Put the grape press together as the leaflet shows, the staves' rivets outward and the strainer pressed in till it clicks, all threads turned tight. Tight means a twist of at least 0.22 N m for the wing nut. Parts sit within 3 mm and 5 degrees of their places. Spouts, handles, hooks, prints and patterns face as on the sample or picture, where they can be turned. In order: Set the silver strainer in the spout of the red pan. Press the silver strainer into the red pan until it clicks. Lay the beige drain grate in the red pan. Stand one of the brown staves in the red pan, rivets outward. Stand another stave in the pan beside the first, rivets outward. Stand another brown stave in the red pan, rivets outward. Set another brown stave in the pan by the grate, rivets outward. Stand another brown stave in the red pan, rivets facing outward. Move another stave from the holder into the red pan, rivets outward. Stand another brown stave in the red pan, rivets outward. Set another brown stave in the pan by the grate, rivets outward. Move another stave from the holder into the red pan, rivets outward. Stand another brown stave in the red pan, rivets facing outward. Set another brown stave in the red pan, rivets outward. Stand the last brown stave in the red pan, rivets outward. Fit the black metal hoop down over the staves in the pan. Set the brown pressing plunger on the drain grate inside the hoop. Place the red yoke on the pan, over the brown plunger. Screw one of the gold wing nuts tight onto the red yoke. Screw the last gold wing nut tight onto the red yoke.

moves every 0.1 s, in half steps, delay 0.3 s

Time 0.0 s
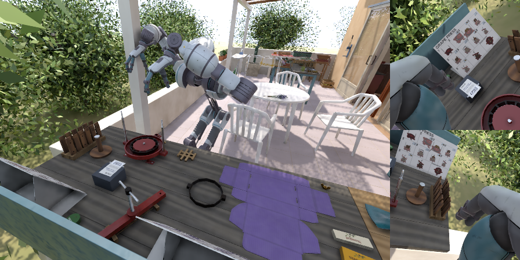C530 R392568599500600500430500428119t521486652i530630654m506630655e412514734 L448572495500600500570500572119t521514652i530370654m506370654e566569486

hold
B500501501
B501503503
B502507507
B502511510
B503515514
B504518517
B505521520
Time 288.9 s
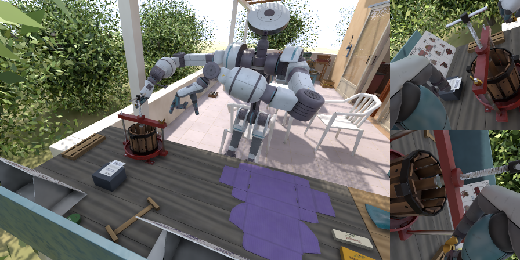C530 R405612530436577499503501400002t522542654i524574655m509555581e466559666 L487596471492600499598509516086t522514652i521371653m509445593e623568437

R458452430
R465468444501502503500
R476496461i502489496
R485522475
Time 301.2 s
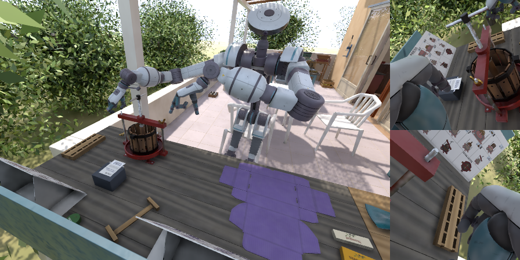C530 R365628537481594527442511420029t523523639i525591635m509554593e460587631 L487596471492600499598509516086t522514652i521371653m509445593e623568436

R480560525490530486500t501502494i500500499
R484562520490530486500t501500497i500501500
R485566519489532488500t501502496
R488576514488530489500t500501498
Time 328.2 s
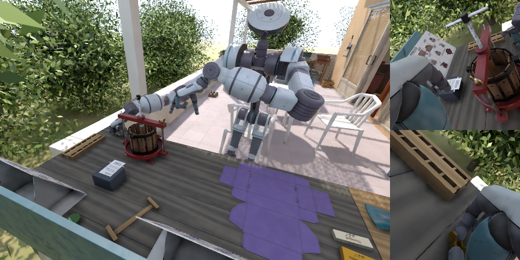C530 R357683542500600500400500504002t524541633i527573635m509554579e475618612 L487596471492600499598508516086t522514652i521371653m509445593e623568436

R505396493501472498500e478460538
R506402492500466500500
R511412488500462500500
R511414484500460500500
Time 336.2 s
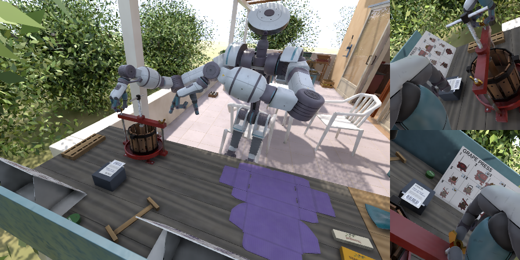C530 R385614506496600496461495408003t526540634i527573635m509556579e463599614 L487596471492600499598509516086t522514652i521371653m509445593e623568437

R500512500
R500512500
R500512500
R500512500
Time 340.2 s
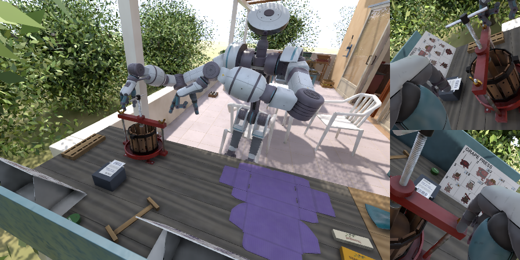C530 R395613521496600496461494408041t522515648i521600650m509554593e466600633 L487596471492600499598509516086t522514652i521371653m509445593e623568437

R456500479
R450500502i499503499
R454500521
R469500537i499504500
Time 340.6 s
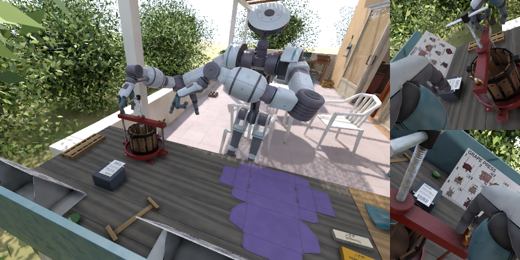C530 R393614511497600496461495408040t522515648i522598650m509554593e465601623 L487596470492600499598508516086t522514652i521371653m509445593e623568437

R487500547
R507502549
R524500543
R539500527i500497500
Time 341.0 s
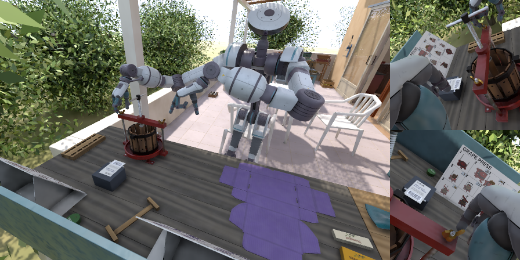C530 R385614514497600496462495408042t522515648i522602649m509554593e463598621 L487596470492600499598509516086t522514652i521371653m509445593e623568437

R549500507i500496500
R547502484i501495500
R537500467
R520502453i500497500
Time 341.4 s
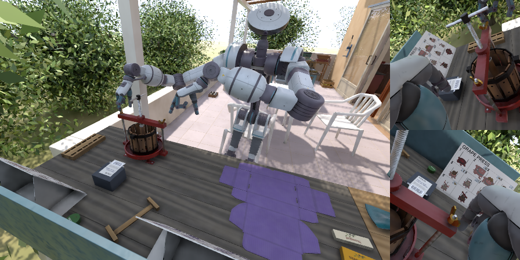C530 R388614522496600496461494408044t522515648i521605650m509554593e465599631 L487596471492600499598508516086t522514652i521371653m509445593e623568437

R502502448
R479502454i500501500
R461502468
R452500489i500503500
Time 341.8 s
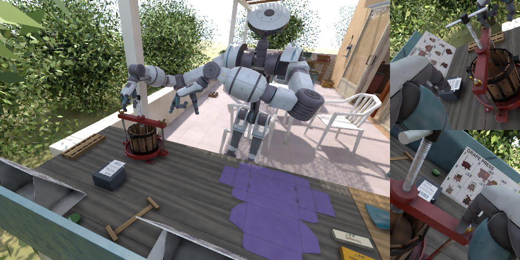C530 R396614517496600496461494408041t522515648i522599649m509554593e466601631 L487596471492600499598509516086t522514652i521371653m509445593e623568437

R451500507i499504500
R461500532
R477500547i499503500
R493500539
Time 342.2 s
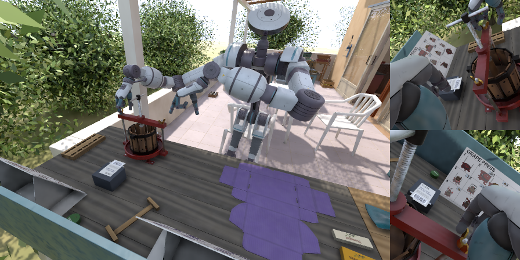C530 R391614510497600496462495408040t522515648i522598649m509554593e464600620 L487596470492600499598508516086t522514652i521371653m509445593e623568437

R503500517
hold
Ri500498500
Ri500497500
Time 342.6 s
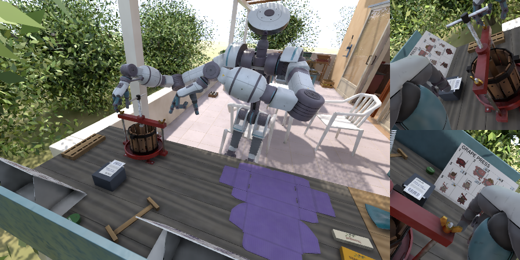C530 R384614517496600496461495408043t522515648i521604650m509554593e464598624 L487596471492600499598509516086t522514652i521371653m509445593e623568437

R502500501
Ri501497500
Ri501496500
hold
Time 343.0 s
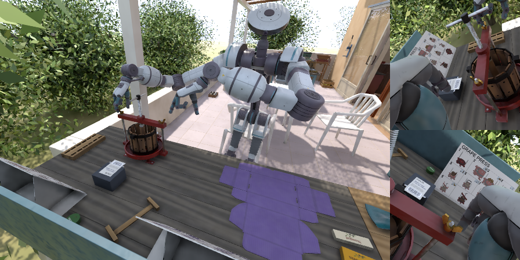C530 R385614517496600496461495408043t522515648i521603650m509554593e464598625 L487596471492600499598508516086t522514652i521371653m509445593e623568437

hold
Ri500496500
hold
hold
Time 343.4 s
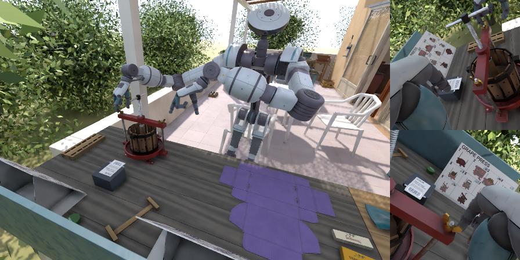C530 R385614517496600496461495408042t522515648i521602650m509554593e464598625 L487596471492600499598508516086t522514652i521371653m509445593e623568437

hold
hold
hold
hold
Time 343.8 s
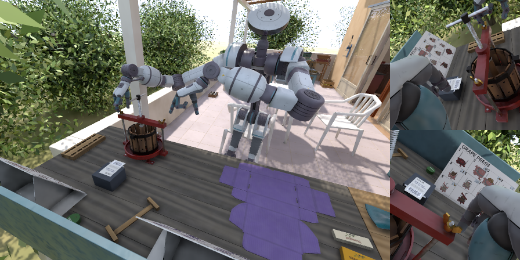C530 R385614517496600496461495408042t522515648i521601650m509554593e464598625 L487596471492600499598508516086t522514652i521371653m509445593e623568437

hold
hold
Ri501498500
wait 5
Ri500499500
hold
hold
hold
R501500506
R505500513
R521500526
R537500535
R547500520
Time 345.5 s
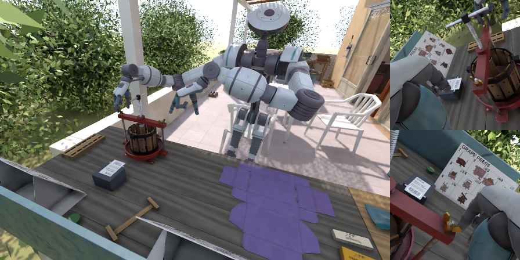C530 R385614518496600496461495408042t522515648i521602650m509554593e464598625 L487596471492600499598508516086t522514652i521371653m509445593e623568437

R549500493i501496500
R538500466
R521502452
R498502447
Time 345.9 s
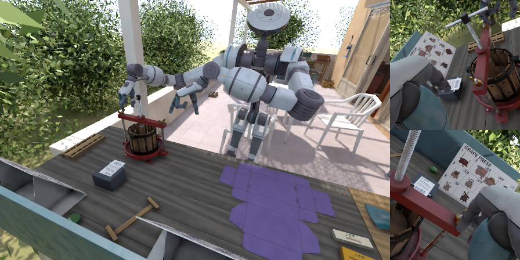C530 R392614522496600496461494408042t522515648i521601650m509554593e466599634 L487596471492600499598509516086t522514652i521371653m509445593e623568437

R480502452i500502500
R463500469i500503500
R453500487i499504500
R452502510i499504500
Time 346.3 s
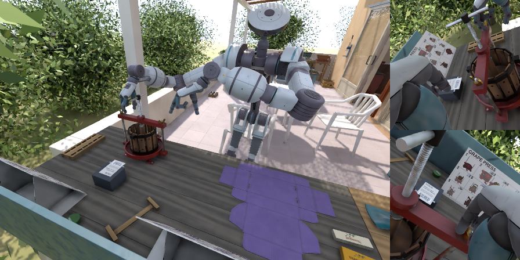C530 R395614513496600496461495408040t522515648i522597650m509554593e466601628 L487596471492600499598508516086t522514652i521371653m509445593e623568437

R458502529i499504500
R475500543i499503500
R492500550i499502500
R516500547i499500500
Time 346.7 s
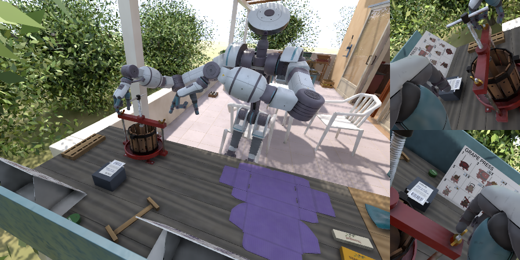C530 R387615512497600496462495408041t522515648i522601650m509554593e464599620 L487596471492600499598509516086t522514652i521371653m509445593e623568437

R534500538i500498499
R545500519i500496499
R550500498i501495500
R544500475i500496500
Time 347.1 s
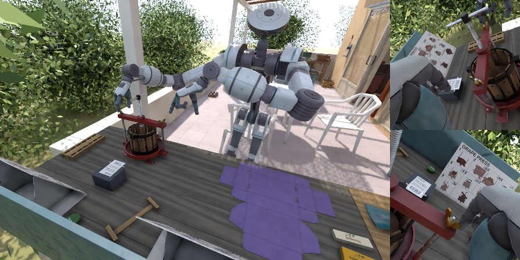C530 R386614521496600496461495408044t522515648i521606650m509554593e464598628 L487596471492600499598508516086t522514652i521371653m509445593e623568437

R531502458i500496500
R511502449
R491502450
R468502461i500502501
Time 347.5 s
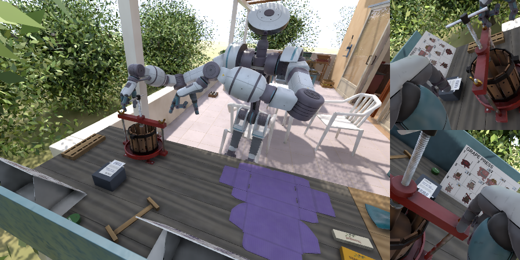C530 R395614520496600496461494408041t522515648i521600649m509554593e466600634 L487596471492600499598509516086t522514652i521371653m509445593e623568437

R455502477i500503501
R451500498i500504501
R453500519i499503500
R467500538i499503500
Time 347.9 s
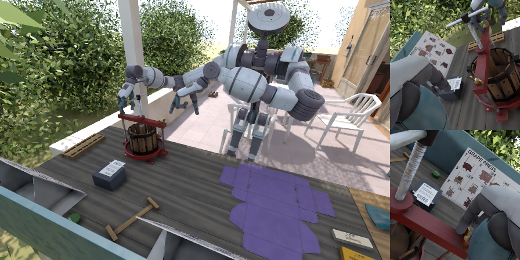C530 R393615511496600496461495408040t522515648i522598650m509554593e465601624 L487596470492600499598508516086t522514652i521371653m509445593e623568437

R483500549i499502500
R506500551
R525500544
R536500529i500497499
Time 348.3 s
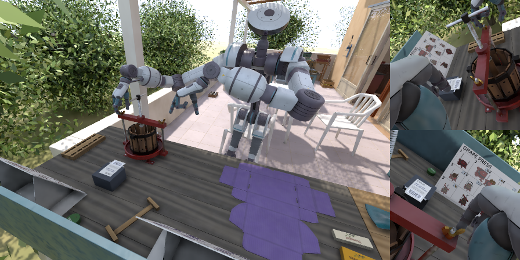C530 R385615515497600496462495408043t522515648i522603650m509554593e464599621 L487596470492600499598509516086t522514652i521371653m509445593e623568437

R537500513i500494499
R529500500i501492499
R520500492i501489500
Ri502487500
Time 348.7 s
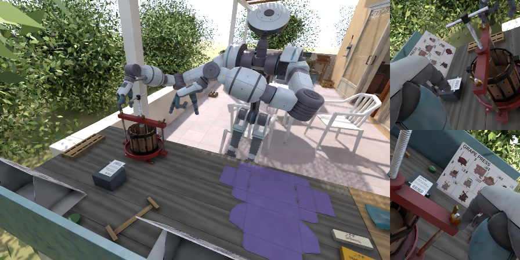C530 R388615522496600496461494408045t522515648i520607650m509554593e465599632 L487596471492600499598508516086t522514652i521371653m509445593e623568437

R516498494t499500500i502486500
Ri502485499
Ri502484499
Ri502483499
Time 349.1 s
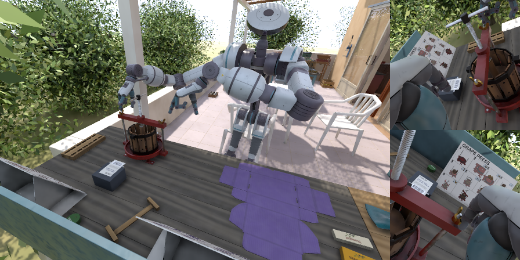C530 R390615522496600496459495409045t522515648i520608649m509554593e466599634 L486596471492600499598508516086t522514652i521371653m509445593e623568437

Ri502483499
Ri502483499
R519500496i503482499
Rt501500500
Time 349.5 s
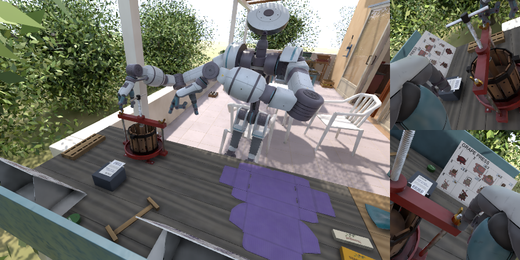C530 R390615522496600496459495409044t521515648i521606649m509554593e466599634 L486596471492600499598508516086t522514652i521371653m509445593e623568437

R519500496i503482499
R522500496i503481498
hold
Ri503481498
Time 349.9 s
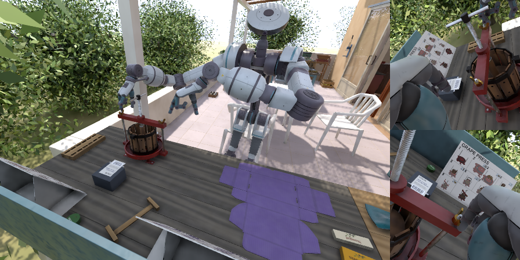C530 R390615522496600496458495409043t521515648i521604650m509554593e466599634 L486596471492600499598508516086t522514652i521371653m509445593e623568437

Ri503481498
Ri503480498
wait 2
Ri504480498
hold
Ri504480498
hold
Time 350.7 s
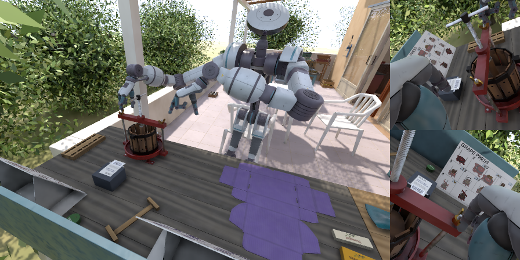C530 R390615522496600496458495410042t522515648i521603650m509554593e466599634 L486596471492600499598508516086t522514652i521371653m509445593e623568437

hold
R514500497
R503500502
R497498501
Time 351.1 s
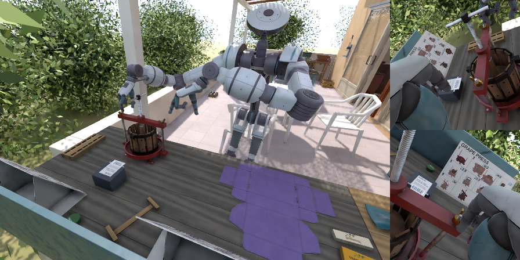C530 R390615522496600496458495410042t522515648i521601650m509554593e466599634 L486596471492600499598508516086t522514652i521371653m509445593e623568437

R491496496i502493499
R487488494i500502500
R491474496i499509501
R497454501t499500500i498515502
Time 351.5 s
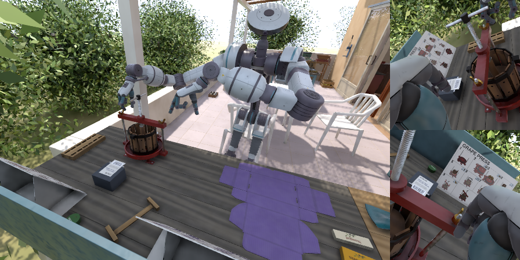C530 R390615522497600496459495409034t522515648i524586648m509554593e466599633 L486596471492600499598508516086t522514652i521371653m509445593e623568437

R503430502t498500500i497514501
R518422505t500498503i498512505
R535428509t501494504i499511505
R551448514t501492504i499511504
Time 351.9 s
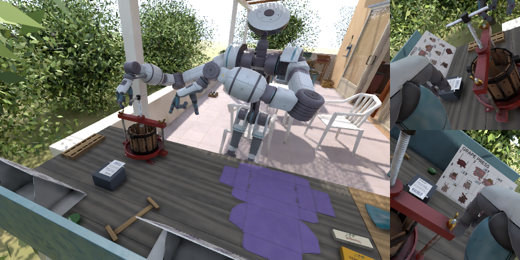C530 R388611521496600496461495408035t522515648i524588648m509554593e464597630 L487596470492600499598508516086t522514652i521371653m509445593e623568437

R561462518t502488502i500511501
R559480517t502488501i500511500
R549488514t502487500i500511500
R530494509t499488500i500511500
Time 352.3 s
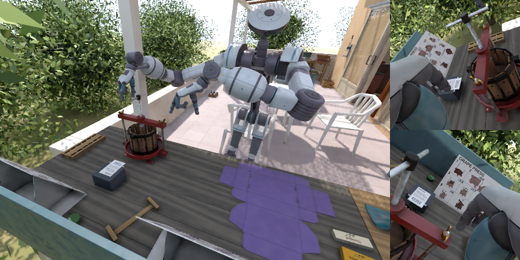C530 R393596523496600496461494408048t521511652i522606654m509554593e462592633 L487596471492600499598508516086t522514652i521371653m509445593e623568437

Rt498489499i500510499
Rt498492499i500507499
R498502499
hold
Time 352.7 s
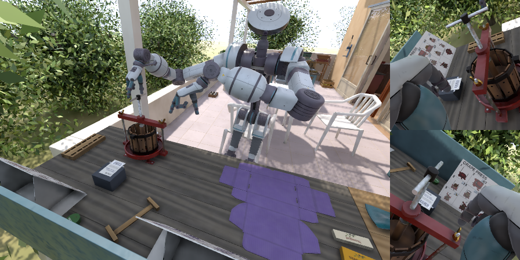C530 R405591526496600496461494408073t523494653i521622654m509554593e464591640 L487596471492600499598509516086t522514652i521371653m509445593e623568437

hold
hold
hold
hold
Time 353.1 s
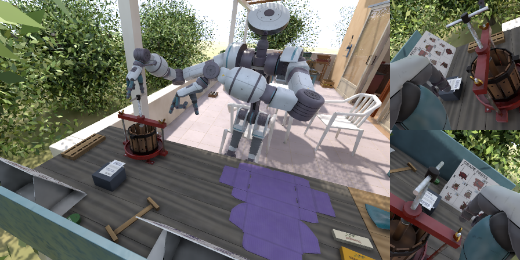C530 R405591526496600496461495408084t521487652i521629653m509554593e464591640 L487596471492600499598508516086t522514652i521371653m509445593e623568437

hold
hold
hold
hold
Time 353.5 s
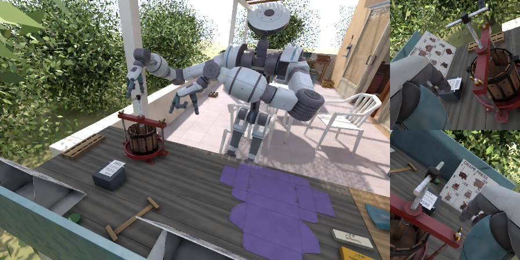C530 R405591526496600496461495408084t521487652i521629653m509554593e464591640 L487596471492600499598509516086t522514652i521371653m509445593e623568437

hold
hold
hold
hold
